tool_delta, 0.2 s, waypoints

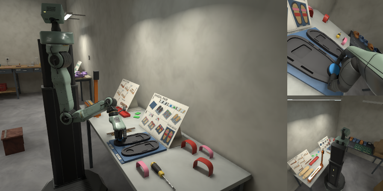R -144 607 1114, 0 100 0, 48 0 -87, 22, tips 23 27 129, 23 84 130, 8 53 78, -13 51 69. Base. Camera 644, 0 26 97, 100 -1 0

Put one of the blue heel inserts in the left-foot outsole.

R500501510500499500485t500502499i501496499m501500501r500500500 B500500500
